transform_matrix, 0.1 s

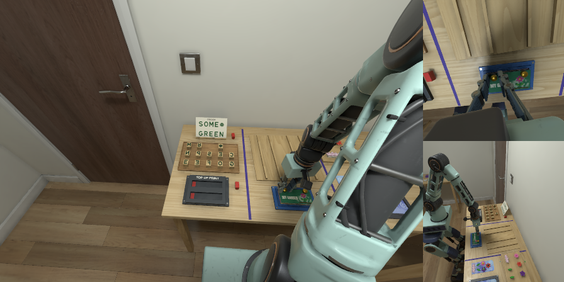R 347 -126 49, 0 0 -100, 15 -99 0, 25. Base. Camera -1 140 682, 67 5 -74, 7 -100 0
matrix: 0.988 0.153 -0.005 0.347 0.153 -0.988 0.004 -0.126 -0.004 -0.005 -1.000 0.049; gripper: 0.025
base: 0.000 0.000 0.000

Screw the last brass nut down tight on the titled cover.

matrix: 0.792 0.610 -0.001 0.346 0.610 -0.792 0.003 -0.126 0.001 -0.003 -1.000 0.049
